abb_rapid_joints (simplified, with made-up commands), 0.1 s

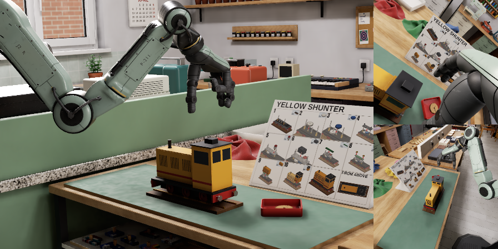R joints 54 28 110 26 -107 -30, 487 -397 315, 1 -1 -100, 98 -17 1, 105, tips 19 -6 148, 31 118 150, 8 118 150, -13 48 79. Torso joints 786. Camera -829 -1331 532, 78 60 -17, 60 -80 -4
MoveAbsJ [54.5,27.8,109.6,26.2,-106.6,-30.1], v10, fine, tool0;
g_MoveTo 104.6;
Set_thumb [19.1,-5.7,148.4];
Set_index [30.9,118.1,149.8];
Set_middle [8.4,117.9,149.9];
Set_ring [-13.2,48.1,79.3];
Set_torso [785.7];

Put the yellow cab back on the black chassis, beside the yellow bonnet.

Stop;
